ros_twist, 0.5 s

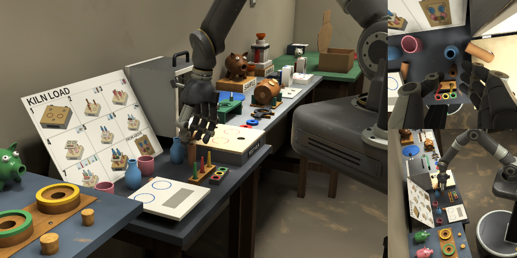R 624 115 100, 9 12 -99, 40 -91 -7, 36, tips 0 -31 176, 30 29 178, 0 29 178, -30 29 178. Base. Camera -431 701 534, 83 -46 -32, -49 -87 0

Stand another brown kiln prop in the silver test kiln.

twist: {linear: {x: 0.001, y: 0.002, z: -0.014}, angular: {x: 0.01, y: -0.02, z: 0.00}}
gripper: {position: 0.037}
thumb: {thumb_x: 0.000, thumb_y: 0.000, thumb_z: 0.000}
index: {index_x: 0.000, index_y: 0.000, index_z: 0.000}
middle: {middle_x: 0.000, middle_y: 0.000, middle_z: 0.000}
ring: {ring_x: 0.000, ring_y: 0.000, ring_z: 0.000}
cmd_vel: {linear: {x: 0.000, y: 0.000}, angular: {z: 0.000}}
